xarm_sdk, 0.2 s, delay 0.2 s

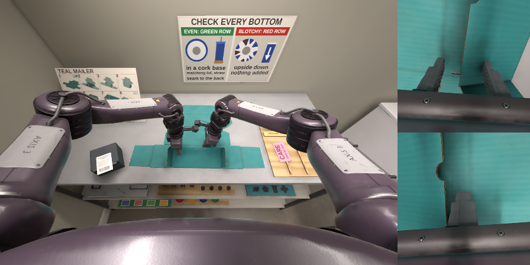R 529 -32 17, -10 31 -95, 100 3 -9, 0. L 508 99 36, -2 0 -100, -100 -3 2, 55. Base. Head 0 54. Camera 125 0 706, 58 0 -81, 0 -100 0
right.set_servo_cartesian([529.4, -31.8, 17.3, -174.5, -18.0, 90.2])
right.set_gripper_position(0)
left.set_servo_cartesian([507.5, 99.1, 36.1, 179.0, -0.2, -88.5])
left.set_gripper_position(428)
base.move(0.0, 0.0, 0.0)
head.move(0.0, 54.5)

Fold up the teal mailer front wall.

right.set_servo_cartesian([526.2, -33.0, 8.7, -173.6, -17.7, 90.0])
left.set_servo_cartesian([490.6, 100.0, 54.7, 180.1, 0.1, -88.2])
left.set_gripper_position(422)
base.move(-0.1, 0.0, 0.0)
